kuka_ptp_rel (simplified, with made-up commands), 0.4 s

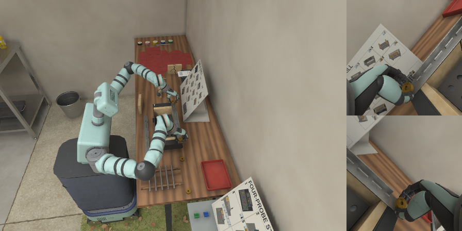R joints 117 62 -74 107 108 -103 109, 575 -111 995, -1 0 -100, 100 -7 -1, 21, tips 12 22 104, 20 56 105, 6 56 104. L joints 118 83 -81 112 107 -85 79, 573 229 996, -1 1 -100, -100 7 1, 20, tips 14 -24 104, 20 -57 105, 5 -57 105. Torso joints 123. Base. Camera 432 -904 2026, 9 69 -72, 99 -13 0

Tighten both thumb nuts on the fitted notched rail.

R: PTP_REL {A1 17.71, A2 -13.34, A3 -23.39, A4 -13.48, A5 24.33, A6 -16.96, A7 48.15}
R: GRIP(5.9)
R: SET_thumb({thumb_x 0.0, thumb_y -3.1, thumb_z 1.4})
R: SET_index({index_x 0.0, index_y 2.2, index_z 0.7})
L: PTP_REL {A1 -11.35, A2 -0.60, A3 10.81, A4 -13.47, A5 27.05, A6 6.17, A7 -65.60}
L: GRIP(5.6)
L: SET_thumb({thumb_x 0.1, thumb_y 3.8, thumb_z 1.9})
L: SET_index({index_x 0.1, index_y -2.2, index_z 0.9})
L: SET_middle({middle_x 0.1, middle_y -2.5, middle_z 1.2})
